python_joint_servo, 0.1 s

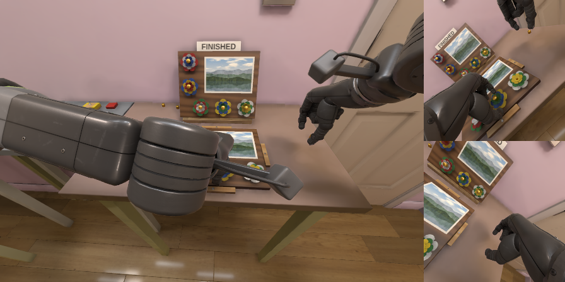R joints 128 54 -80 117 -100 90 -119, 522 -202 938, 0 0 -100, 100 3 0, 23, tips 15 21 125, 15 73 126, 7 44 74, -10 40 66, -22 39 59. L joints 129 25 -87 129 67 -88 93, 450 -3 881, 13 -3 -99, -96 23 -14, 24, tips 15 -20 124, 15 -74 125, 6 -43 72, -10 -41 64, -21 -39 58. Torso joints 103. Base. Head 3 26. Camera 240 3 1168, 73 5 -69, 5 -100 -2
right.servo_j([2.239, 0.939, -1.399, 2.037, -1.740, 1.579, -2.081])
right.gripper.move(0.023)
right.move_thumb(0.015, 0.021, 0.125)
right.move_index(0.015, 0.073, 0.126)
right.move_middle(0.007, 0.044, 0.074)
right.move_ring(-0.010, 0.040, 0.066)
right.move_little(-0.022, 0.039, 0.059)
left.servo_j([2.245, 0.429, -1.523, 2.253, 1.170, -1.540, 1.621])
left.gripper.move(0.024)
left.move_thumb(0.015, -0.020, 0.124)
left.move_index(0.015, -0.074, 0.125)
left.move_middle(0.006, -0.043, 0.072)
left.move_ring(-0.010, -0.041, 0.064)
left.move_little(-0.021, -0.039, 0.058)
torso.move(0.103)
base.move(0.000, 0.000, 0.000)
head.move(0.051, 0.449)

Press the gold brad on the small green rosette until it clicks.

right.move_index(0.015, 0.074, 0.126)
right.move_ring(-0.010, 0.040, 0.065)
left.servo_j([2.242, 0.443, -1.524, 2.261, 1.161, -1.528, 1.602])
left.gripper.move(0.025)
left.move_index(0.015, -0.075, 0.125)
left.move_middle(0.006, -0.043, 0.074)
left.move_ring(-0.010, -0.040, 0.066)
left.move_little(-0.021, -0.039, 0.059)
head.move(0.053, 0.449)
